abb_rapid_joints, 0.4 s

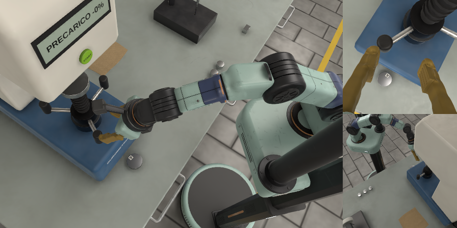R joints -88 52 61 -24 39 41, 131 495 1092, 27 48 -84, 88 -47 2, 56. Torso joints 863. Camera -152 468 1712, 42 -18 -89, -20 -97 10
MoveAbsJ [-88.3,52.2,61.4,-23.9,38.7,41.0], vmax, fine, tool0;
g_MoveTo 55.6;
Set_torso [863.1];

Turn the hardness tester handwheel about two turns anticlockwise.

MoveAbsJ [-93.3,67.3,44.7,-40.9,39.9,63.7], vmax, fine, tool0;
g_MoveTo 21.6;
